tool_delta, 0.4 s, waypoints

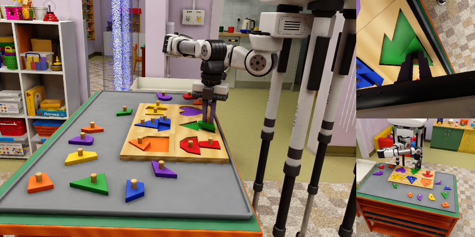R 114 330 925, 0 100 0, 95 0 -32, 13. Base. Camera 388, 1 34 94, 100 -4 0

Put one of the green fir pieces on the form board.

R500500507500500500487 B499500500
